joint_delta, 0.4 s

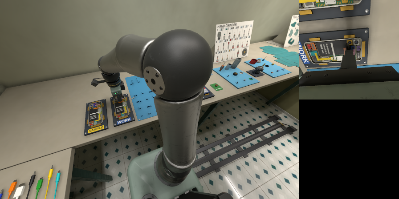R joints -30 8 -8 111 1 61 -68, 431 162 31, 0 -1 -100, 100 0 0, 0. Torso joints 330. Camera 5 124 485, 61 -22 -76, -33 -94 0

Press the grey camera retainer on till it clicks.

R502507501510502482497501
